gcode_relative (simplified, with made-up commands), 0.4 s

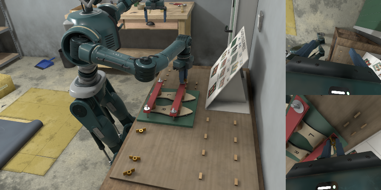R 491 -52 98, 0 0 -100, 62 79 0, 16. L 306 401 287, 0 1 -100, 99 -12 -1, 110. Base. Camera 507 -1203 730, -17 83 -53, 99 15 -8

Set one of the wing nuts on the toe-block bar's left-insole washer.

T1 G91 G1 X0.7 Y-0.3 Z-5.4 A0.0 B0.0 C0.0 S7.6
